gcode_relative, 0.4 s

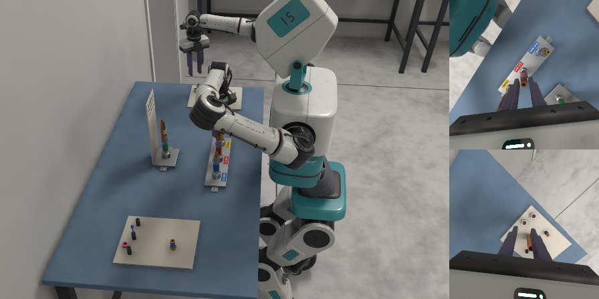R 546 -487 960, 0 0 -100, -76 -65 0, 35. L 338 5 991, 0 0 -100, 61 79 0, 25. Base. Camera 78 1370 2008, 13 -77 -62, -98 -18 1

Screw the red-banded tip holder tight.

T2 G91 G1 X0.0 Y0.0 Z0.7 A0.1 B0.1 C46.5 S25.0
